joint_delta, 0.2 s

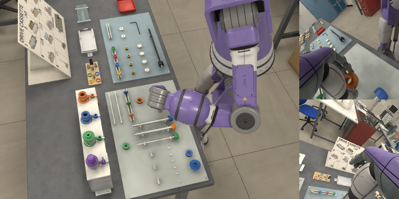R joints 120 24 -78 123 -100 102 -84, 355 3 480, 0 0 -100, 100 0 0, 96, tips 15 -12 123, 21 106 124, 4 106 125, -13 107 122. L joints -13 35 2 116 68 -79 -73, 227 218 59, 0 1 -100, -13 99 1, 33, tips 15 -22 124, 25 -71 125, 6 -71 125, -10 -40 60. Torso joints 532. Base. Camera 191 944 1141, 6 -57 -82, -99 -11 0

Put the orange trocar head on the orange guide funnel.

R497501498500498498499500 L498480566571472489660485t502479495i498511498m500511497r500500498 T501 B500500500
